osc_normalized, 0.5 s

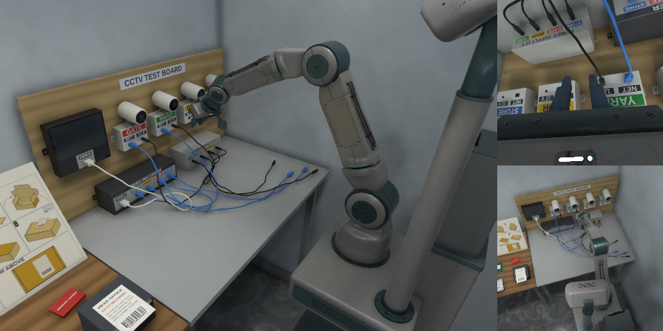R 723 -29 229, 67 -14 -73, 20 98 -1, 25. Base. Camera -84 785 717, 49 -71 -51, -81 -59 3

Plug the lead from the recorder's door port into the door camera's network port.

[-0.460, -0.320, -0.182, 0.074, 0.153, -0.552, 0.54, 0.000, 0.000, 0.000]
